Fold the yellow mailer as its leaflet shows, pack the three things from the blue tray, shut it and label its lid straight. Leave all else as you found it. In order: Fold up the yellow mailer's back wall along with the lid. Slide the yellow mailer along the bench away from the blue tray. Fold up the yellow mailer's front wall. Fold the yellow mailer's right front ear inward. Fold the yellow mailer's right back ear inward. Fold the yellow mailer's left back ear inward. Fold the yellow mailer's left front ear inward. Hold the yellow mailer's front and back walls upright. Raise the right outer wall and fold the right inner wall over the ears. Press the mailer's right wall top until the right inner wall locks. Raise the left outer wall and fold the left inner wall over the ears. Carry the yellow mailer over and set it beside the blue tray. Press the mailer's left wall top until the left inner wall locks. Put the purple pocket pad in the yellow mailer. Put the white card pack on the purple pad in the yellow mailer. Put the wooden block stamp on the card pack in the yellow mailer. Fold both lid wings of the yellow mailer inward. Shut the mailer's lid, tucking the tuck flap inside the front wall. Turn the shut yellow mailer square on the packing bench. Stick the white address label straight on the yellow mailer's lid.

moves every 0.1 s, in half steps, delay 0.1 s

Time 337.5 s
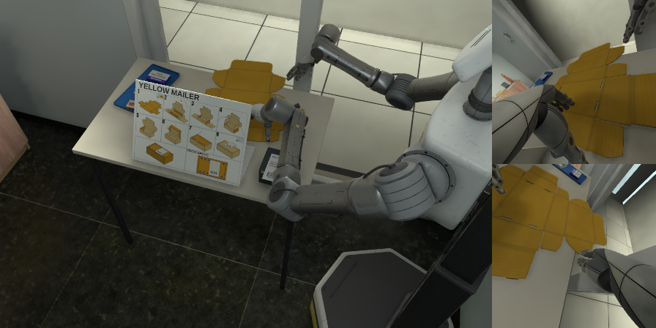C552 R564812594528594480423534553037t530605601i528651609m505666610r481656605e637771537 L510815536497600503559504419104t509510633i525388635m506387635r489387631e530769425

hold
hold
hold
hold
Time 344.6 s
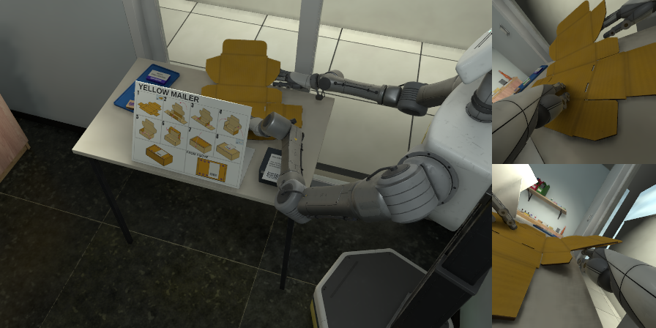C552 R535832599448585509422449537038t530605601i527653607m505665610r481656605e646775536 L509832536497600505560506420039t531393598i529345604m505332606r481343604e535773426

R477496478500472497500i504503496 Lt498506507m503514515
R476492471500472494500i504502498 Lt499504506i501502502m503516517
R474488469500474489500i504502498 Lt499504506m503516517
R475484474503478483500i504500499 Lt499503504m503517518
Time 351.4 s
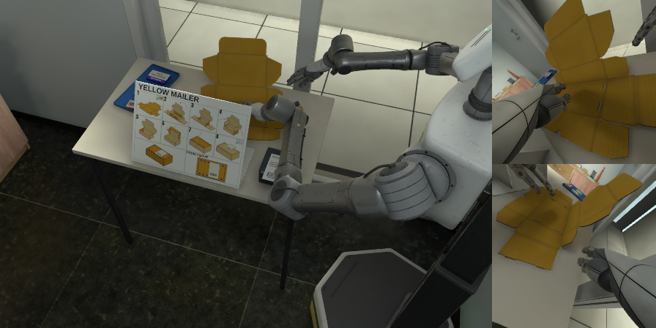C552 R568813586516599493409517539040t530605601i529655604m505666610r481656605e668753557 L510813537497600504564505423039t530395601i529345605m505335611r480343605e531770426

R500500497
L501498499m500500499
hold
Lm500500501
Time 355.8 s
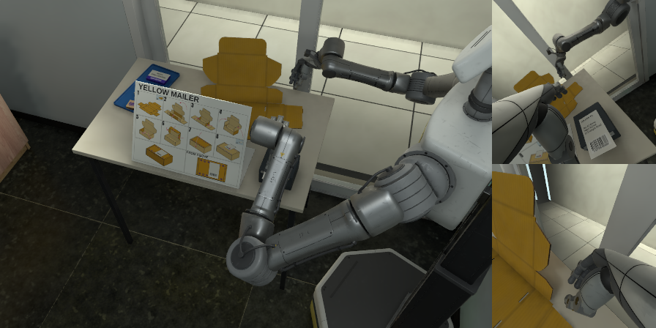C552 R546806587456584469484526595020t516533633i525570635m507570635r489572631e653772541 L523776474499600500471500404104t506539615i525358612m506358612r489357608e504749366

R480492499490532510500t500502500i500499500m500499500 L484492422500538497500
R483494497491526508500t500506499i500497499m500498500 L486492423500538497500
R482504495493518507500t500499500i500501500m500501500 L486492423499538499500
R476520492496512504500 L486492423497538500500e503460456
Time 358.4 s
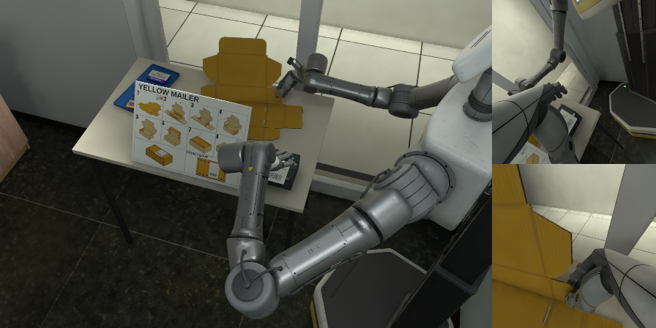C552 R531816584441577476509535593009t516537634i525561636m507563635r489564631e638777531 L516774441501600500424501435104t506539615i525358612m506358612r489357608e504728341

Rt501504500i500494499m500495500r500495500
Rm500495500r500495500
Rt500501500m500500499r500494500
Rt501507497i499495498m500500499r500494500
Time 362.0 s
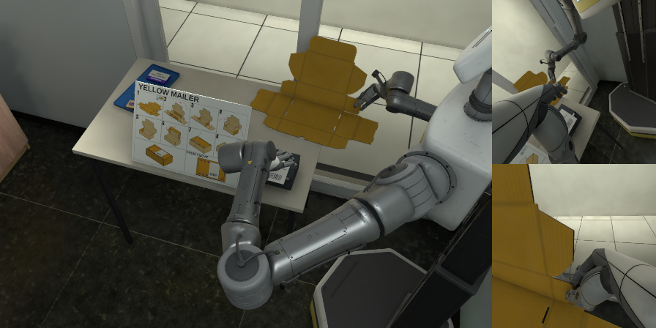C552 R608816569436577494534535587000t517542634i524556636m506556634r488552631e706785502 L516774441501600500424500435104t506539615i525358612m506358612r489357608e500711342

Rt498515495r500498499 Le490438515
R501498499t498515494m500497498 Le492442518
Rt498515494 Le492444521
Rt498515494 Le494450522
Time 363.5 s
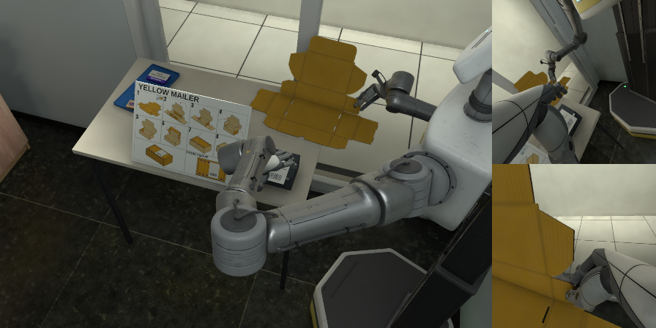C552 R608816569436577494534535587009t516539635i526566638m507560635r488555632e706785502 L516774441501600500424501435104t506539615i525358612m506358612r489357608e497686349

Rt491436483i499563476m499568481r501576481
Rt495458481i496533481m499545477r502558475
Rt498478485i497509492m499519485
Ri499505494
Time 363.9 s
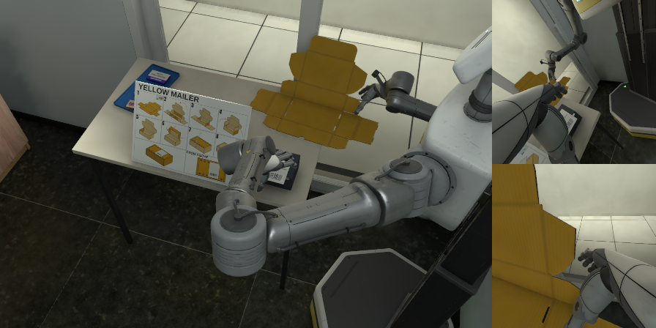C552 R608816569436577494534535587104t507471623i526637617m507635619r488632618e706785502 L516774441501600500424501435104t506539615i525358612m506358612r489357608e497686349

Rt500495496r500504496
hold
R499500499
B500500499
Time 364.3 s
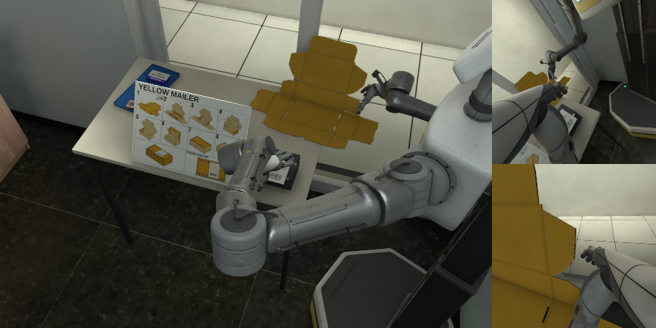C552 R608816569436577494534535587104t506461616i525642612m506642613r489643609e706785502 L516774441501600500424501435104t506539615i525358612m506358612r489357608e497686349

R497498497500498500500t500499499 B500500497
R494498497 B501500496
R494498497500498500500 B501500496
R492500497 B501500495
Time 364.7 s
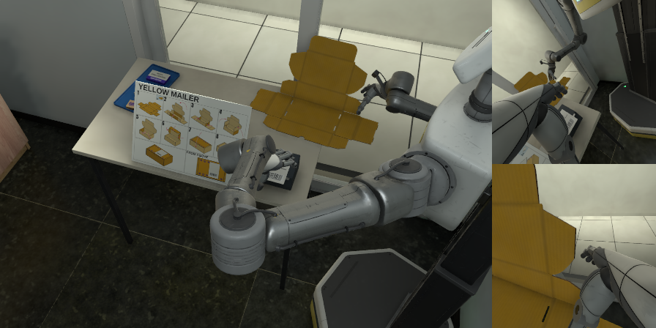C552 R608816569436577494534535587104t506461615i525642611m506642613r489643608e706785502 L516774442501600500423501436104t506539615i525358612m506358612r489357608e497686350

R490498496500498500500 B501501494
R487498496500496500500 B501501493
R486498494 B501500492
R486498494500496500500 B501500491
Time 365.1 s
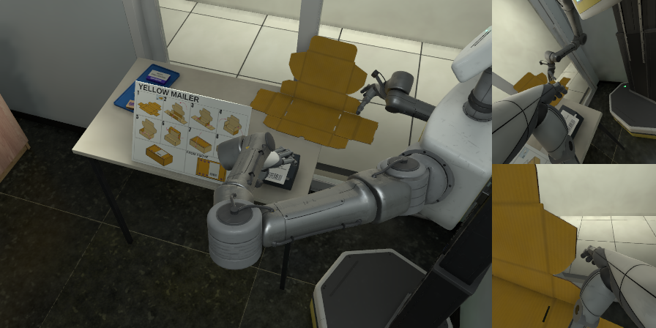C552 R608816569436577494534535587104t506461615i525642611m506642613r489643608e705786502 L516774444501600500422501437104t506539615i525358612m506358612r489357608e495686352

R486500494 B502501490
R482500493500496500500 B502501489
R479498493500494500500 B502500488
R477498492500494500500 B502500487
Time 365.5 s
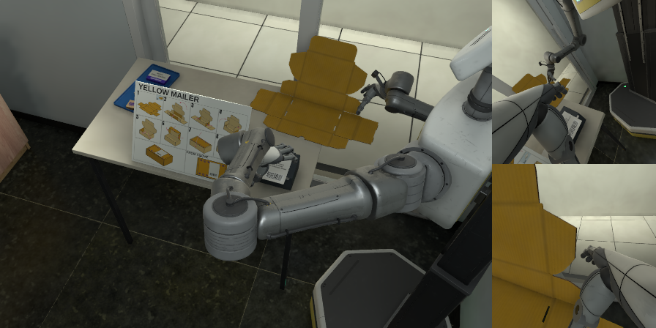C552 R608816569436577494534535587104t506461615i525642611m506642613r489643608e704787502 L516774449501600500420501440104t506539615i525358612m506358612r489357608e492686358

R479498494499494501500 B502501486
R477500492499494501500 B502501486
R474498490500494500500 B502501485
R472498489500494500500e484500512 B502500484
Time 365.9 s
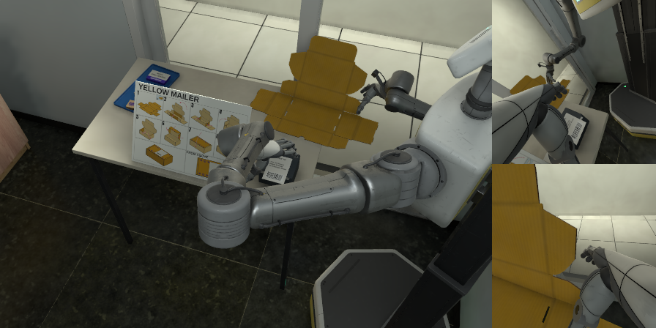C552 R608816569436577493534536587104t506461615i525642611m506642613r489643608e704787501 L517774454501600500418501443104t506539615i525358612m506358612r489357608e489686363

R471498491500494500500e484500513 B503500483
R469498490502492501500e481502513 B503501483
R469500490500492500500 B503501482
R467498487500492500500 B503501481
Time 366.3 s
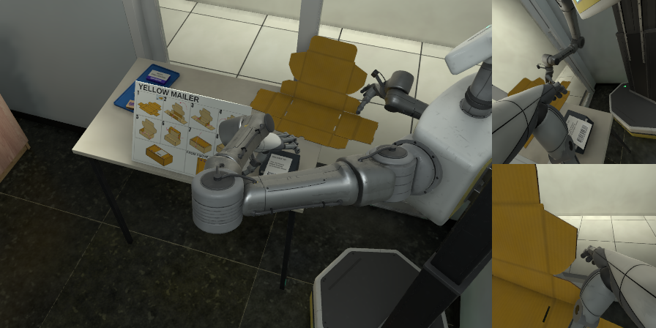C552 R608816569436577494534535587104t506461615i525642611m506642613r489643608e703788501 L518774460501600500415501447104t506539615i525358612m506358612r489357608e486686371

R467498487500492500500 B503501480
R467498488500492500500 B503501480
R465498487499492502500 B503501479
R462498488499492502500 B503501479
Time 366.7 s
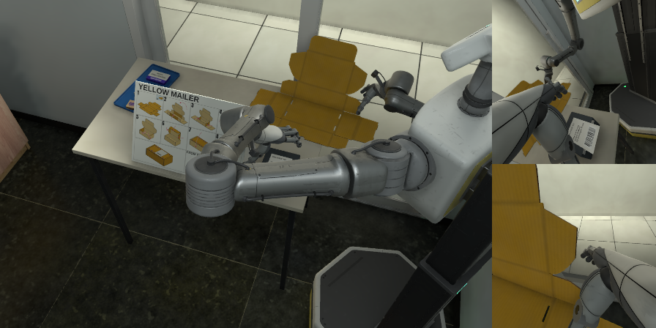C552 R608816568437577494534535587104t506461615i525642611m506642613r489643608e702789499 L519774468501600500412501452104t506539615i525358612m506358612r489357608e482686381

R462500488500492500500 B503501478
R461498486500490500500e477502516 B503501478
R462498485500490500500e480500516 B504501477
R462498486502490501500e477502514 B504501477
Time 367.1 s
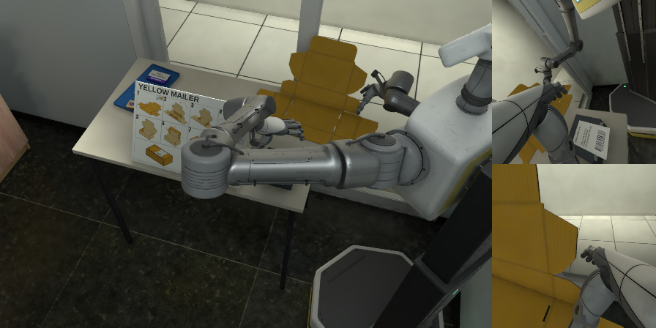C552 R608816568436577493534536587104t506461615i525642611m506642613r489643608e701790498 L522774477501600500409501459104t506539615i525358612m506358612r489357608e478686395

R459498487502492501500e474504513 B504501476
R458500485500492500500 B503501476
R458498484500490500500 B504501476
R459498483499490502500 B504501476
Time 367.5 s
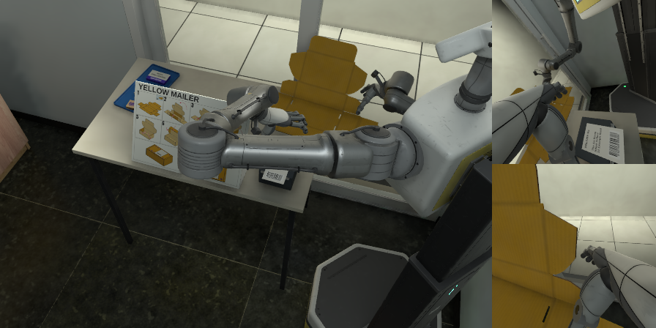C552 R608816569436577494535535587104t506461615i525642611m506642613r489643608e700791497 L525774485501600500407501464104t506539615i525358612m506358612r489357608e476686404

R458498486499490502500 B504501475
R456498486500490500500 B503501475
R456498485500490500500 B504501475
R457498484500490500500e477500518 B504501475
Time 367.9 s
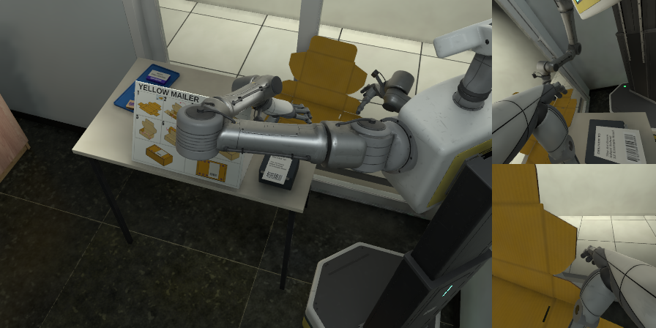C552 R608816568436577494534535587104t506461615i525642611m506642613r489643608e699791495 L528774494501600500404501471104t506539615i525358612m506358612r489357608e474686417

R457498485500488500500 B504501474
R456498485500490500500 B504501474
R455498484499490502500 B504501475
R457500483499490502500 B504501475
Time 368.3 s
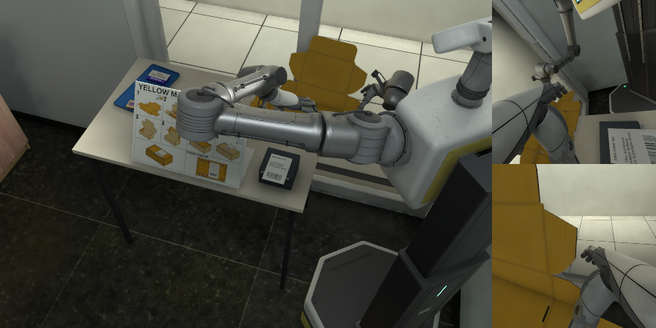C552 R608816569437577494534535587104t506461615i525642611m506642613r489643608e698792495 L533774503501600500402501479104t506539615i525358612m506358612r489357608e473686431

R457498484500490500500 B504501475
R456496485500490500500 B504501474
R458498486500490500500e479496515 B504501475
R456500485502490500500e481496516 B504501475
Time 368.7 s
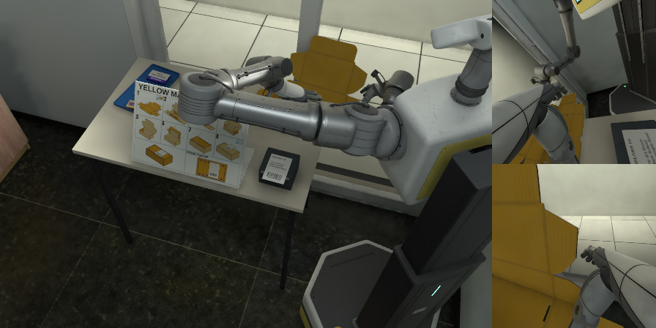C552 R608816569436577494534535587104t506461615i525642611m506642613r489643608e697792493 L538774512501600500401501486104t506539615i525358612m506358612r489357608e473686444

R457498484501490502500e478498513 B503501475
R459498483500490502500e475500511 B503501475
R460498484500490500500 B504501476
R460498485500490500500 B504501476
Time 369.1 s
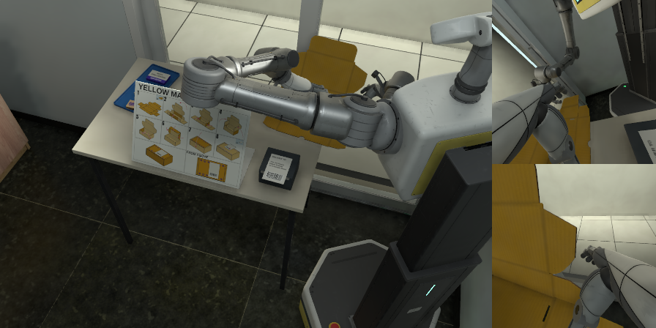C552 R608816568436577494534535587104t506461615i525642611m506642613r489643608e696792492 L544774520501600499400501494104t506539615i525358612m506358612r489357608e474686457

R459498487500490500500 B504501476
R461498487500490500500 B503501477
R461498485500490500500 B503501478
R461498484500492502500 B503501478
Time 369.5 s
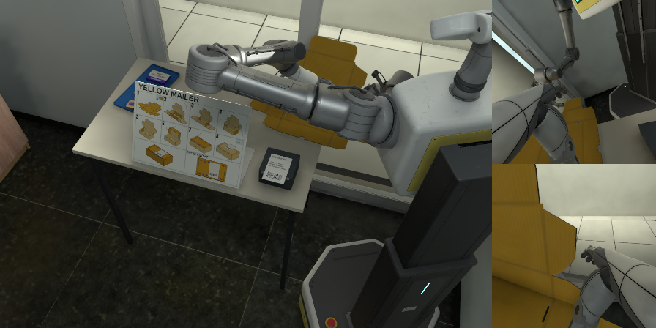C552 R608816569436577494534535587104t506461615i525642611m506642613r489643608e695792491 L550774527501600499400501501104t506539615i525358612m506358612r489357608e476686470

R463498485500492502500 B504501478
R465498487500492500500e483496515 B504501478
R465498488500492500500 B503501479
R466498489500492500500 B503501480
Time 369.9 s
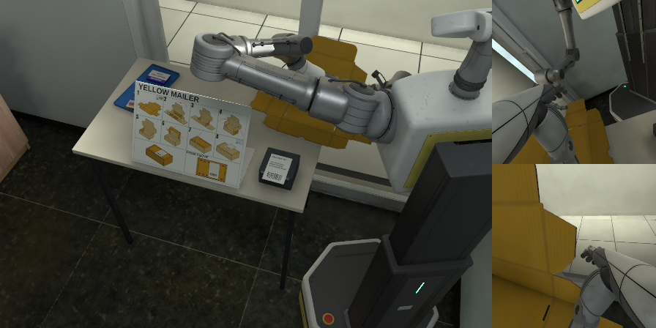C552 R608816568436577494534535587104t506461615i525642611m506642613r489643608e694791489 L556774533501600499400501508104t506539615i525358612m506358612r489357608e478686481

R466498485500492500500 B503501481
R468498488500492500500 B503501481
R470498488500492500500 B503501482
R472498489500494500500 B503501483
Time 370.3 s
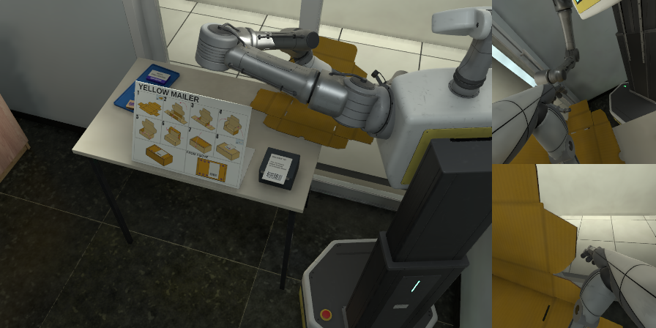C552 R608816568436577494534535587104t506461615i525642611m506642613r489643608e693791488 L562774539501600499401501514104t506539615i525358612m506358612r489357608e481686491

R472498489500494502500 B502501483
R473498489500494502500 B502501484
R475496489502494500500e491496513 B502500485
R475498490502494500500 B502500486
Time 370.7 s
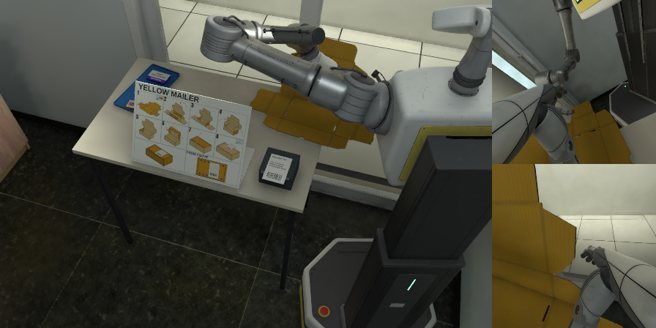C552 R608816568436577494534536587104t506461615i525642611m506642613r489643608e692791487 L567774543501600499402501519104t506539615i525358612m506358612r489357608e484686499

R477500492500494500500 B502501486
R479498492500494500500 B502501487
R479496492500496500500 B502500488
R481496492500496502500 B502500489
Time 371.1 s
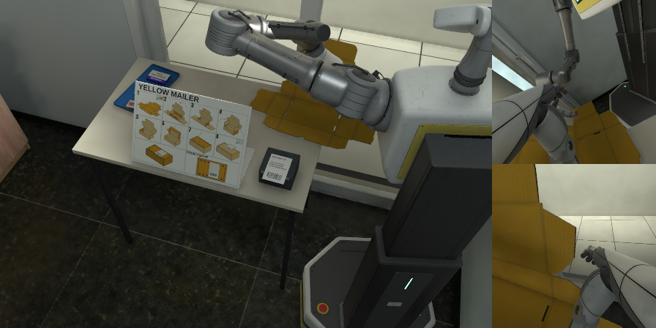C552 R608817568436577494534535587104t506461615i525642611m506642613r489643608e692791487 L572774546501600499403501523104t506539615i525358612m506358612r489357608e486686506

R485498492500496502500 B502501490
R487498494500496500500 B501501491
R487498494 B501500492
R489498494500498500500 B501500493
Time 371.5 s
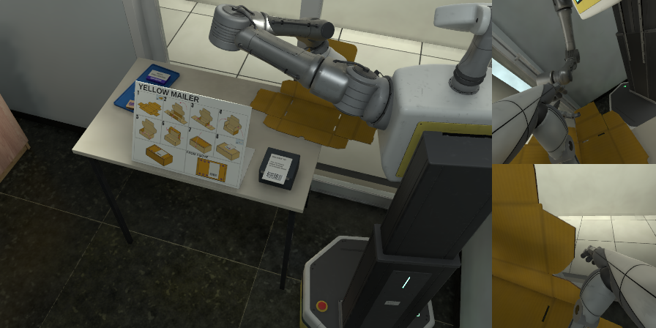C552 R608816568436577494534535587104t506461615i525642611m506642613r489643608e691790486 L575774549501600499403501526104t506539615i525358612m506358612r489357608e488686511

R491498493500496500500 B501500494
R493498495 B501500495
R493498497 B501500495
R495500497 B501501496
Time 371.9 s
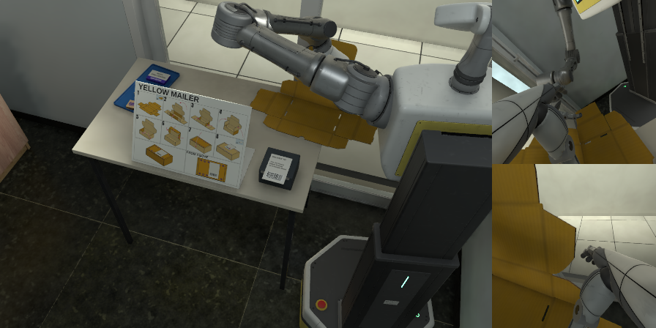C552 R608816568436577494534535587104t506461615i525642611m506642613r489643608e691790486 L577774550501600499404501527104t506539615i525358612m506358612r489357608e490686514

R497498496
R497498496500498500500 B500500499
hold
hold
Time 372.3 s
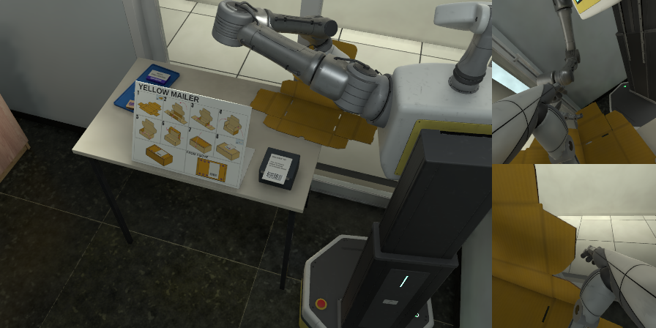C552 R608816568436577494534535587104t506461615i525642611m506642613r489643608e691790485 L578774551501600499404501528104t506539615i525358612m506358612r489357608e491686516

hold
hold
hold
R502496498 L502502498
Re499508506 L502510498e500514502
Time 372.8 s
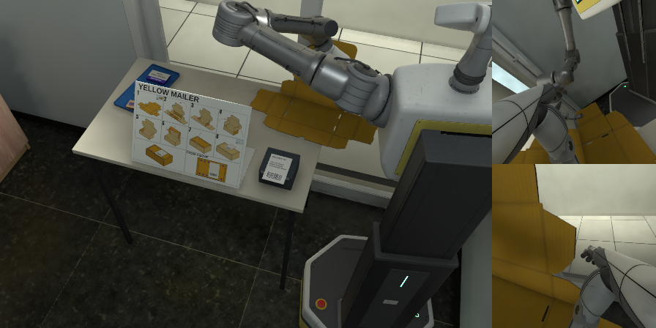C552 R608816568436577494534535587104t506461615i525642611m506642613r489643608e691790486 L578774551501600499404501528104t506539615i525358612m506358612r489357608e491686516

Re498518511 L502518498e500524502
Re496526513 L502526498e500530502
Re496528515 L502530498e502534502
Re496528515 L504532497e500536502
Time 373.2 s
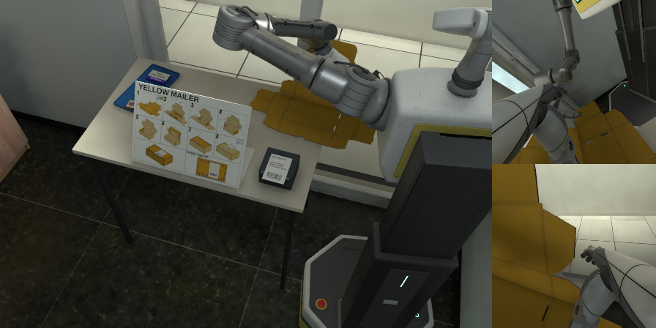C552 R608816568436577494534535587104t506461615i525642611m506642613r489643608e691794487 L578778551501600499404501528104t506539615i525358612m506358612r489357608e491690516

Re496526515 L504530497e500534502
R502498498e496522513 L502526498e500530502
Re496516511 L502518498e500522502
L502508498
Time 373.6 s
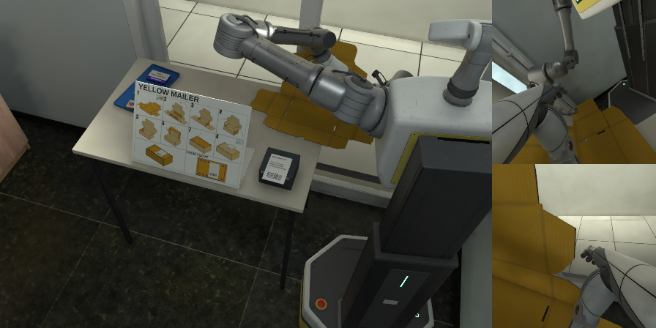C552 R608816568436577494534535587104t506461615i525642611m506642613r489643608e690800489 L578785551501600499404501528104t506539615i525358612m506358612r489357608e491697516

hold
hold
hold
hold
Re482508491
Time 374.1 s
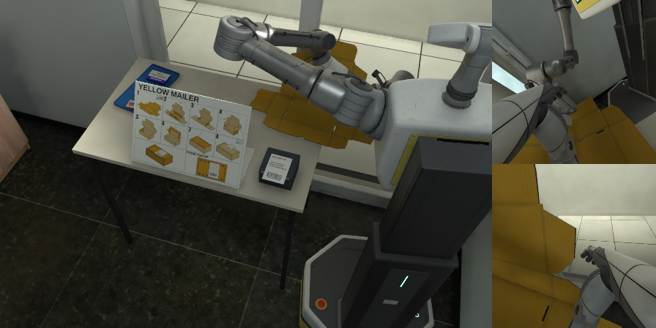C552 R608816568436577494534535587104t506461615i525642611m506642613r489643608e690801489 L578786551501600499404501528104t506539615i525358612m506358612r489357608e491698516

Re473510484
hold
hold
hold
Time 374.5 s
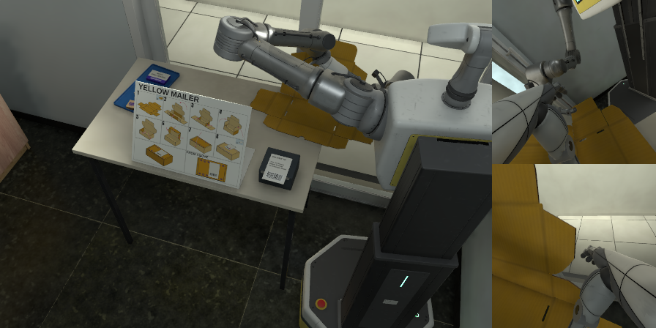C552 R608816568436577494534535587104t506461615i525642611m506642613r489643608e687802487 L578786551501600499404501528104t506539615i525358612m506358612r489357608e491698516

R520478501496502503500e526490522 L486512511502500500500t500499500i500503502m500502502r500502502
R539458501492504503500e556476543 L468528524504502501500t500496503i500506506m500505506r500506506
R544454496492502501500e567470547 L452542537504504501500t501493505i500509508m500508508r500509508
R539460489496496499500e564470542 L441550547506504501500t500493507i500510509m500510509r500510509
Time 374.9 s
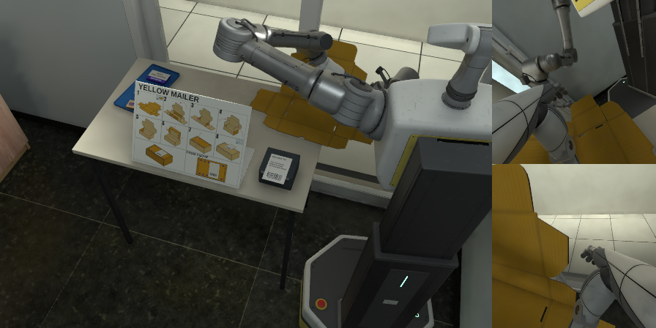C552 R612812569435576493535538586104t506461615i525642611m506642613r489643608e692800491 L575789553501600501404500529104t506538616i525361615m506360615r489359611e490700515

R522476476503488491500e556474531 L436556550508502501500t500496505i500505505m500506505r500505504
R506492462508482486500e538482518 L433556548509502503500t500498503i500504503m500505503r500505504
R495502448511476484500e523492506 L435554548507504503500t500496503i500501500m500501500
R490504441515472481500e518496501 L439554547507504503500t500495503i500504502m500502501r500502502
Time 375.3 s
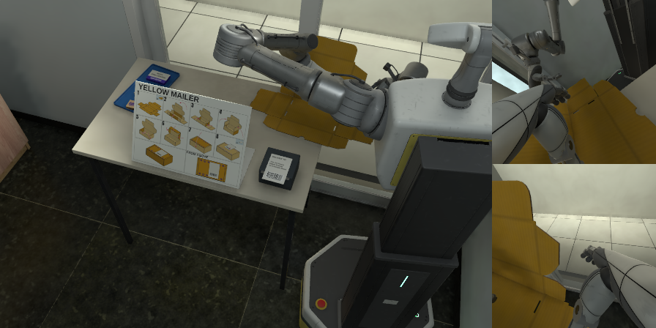C552 R617807564440580489531535588104t506461615i525642611m506642613r489643608e704795497 L561801564501600505405499531104t506531623i525369623m506369623r489368619e490705516

R490506441515472479500e516496501 L450552539507502503500t500501500i500501501
R490508441515472479500e513494504 L466550526t500499501i500499500m501500500
R489508439515470479500 L482554513504502501500t499494503i500503501m500502501
R489508439515470479500 L495558505t500500499i499500500m500500501
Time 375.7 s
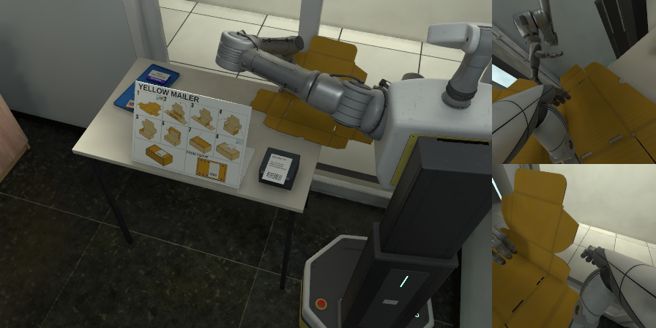C552 R615809552456589489517521596104t506461615i525642611m506642613r489643608e707794497 L550813573500600508406497533104t506529625i525371624m506371624r489370621e491713518

R489508437515470479500 L500554500t499500500i500501501m500499500
R489508437515470481500 L502544498t499495502i500503502m500502501
R489508437515470481500e502492512 L502536498t500502499i500499500m501500500
R489510439515472479500e492500503 L501534496m500500501
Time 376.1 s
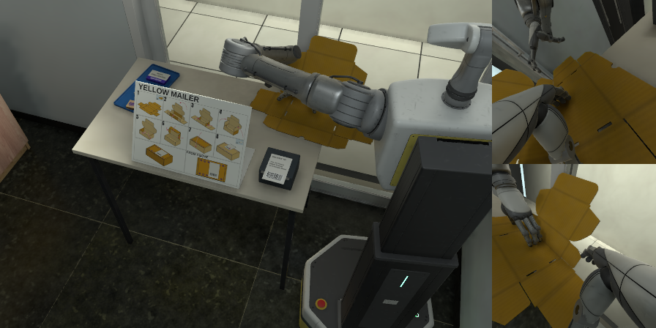C552 R613812538472596492497508600104t506461615i525642611m506642613r489643608e709794497 L549824574500600509406497534104t507525627i525372625m507371624r489370621e493720521

R490510441515472479500e486506500 L501534496t500504498
R488512441515472479500e487502504 Lt500502498
R486514442515470481500e490498510 Lt500502499i501501500
R482514442514468485500e493496509 Lm500499503
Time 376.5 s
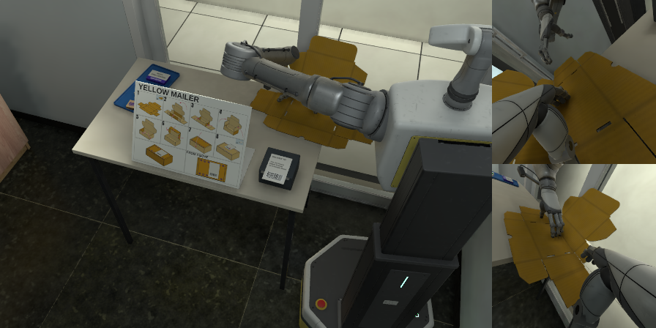C552 R611814524490600501473496596104t506461615i525642611m506642613r489643608e706794498 L549825574504599510406500534104t507526625i524369623m507371623r489370621e494722521

R479520447513466494500e501496508 Li501503501
R473524452512464500500e511494504 Lt500499500i501502501m500496500
R470528456511464506500e517494503 Lt500494503i500503502m500497500
R467530459510464508500e519494503 Lt500490505i500506503m499499501
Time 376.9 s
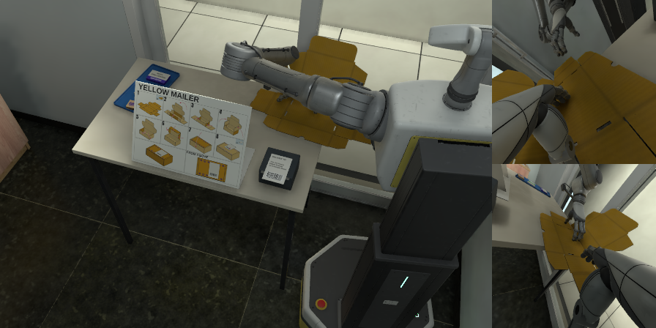C552 R607818514494599510452489587104t506461615i525642611m506642613r489643608e707793499 L549825574504599510406500534104t507528625i525369623m507371622r489370621e494723521

R467532459508464511500e517494503 Lt499489505i500508504
R467530459508464511500 Lt499487505m500501501
R469532461508464511500 Lt499483506i500510505m500502502
R469532463508464511500 Lt499482507i500511505
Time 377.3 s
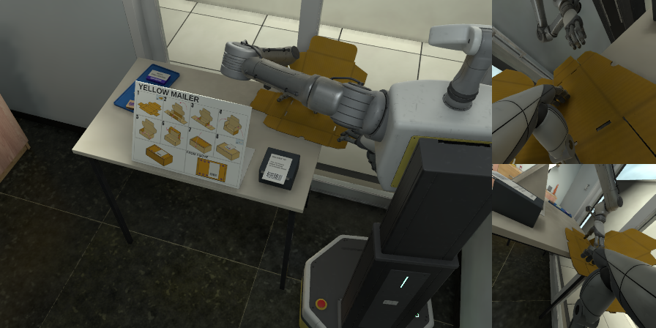C552 R599825505485598515432479570104t506461615i525642611m506642612r489643608e709792500 L549825574503599510406499534104t507526626i525369622m507370622r489370621e494722521

R471532471508468511500 Lt499483506
R475536482509474515500e510500496 Lt499485506i500511505
R475554498510482521500e516512473 Lt499485506
R476574512513488526500e518530442 Lt499485506
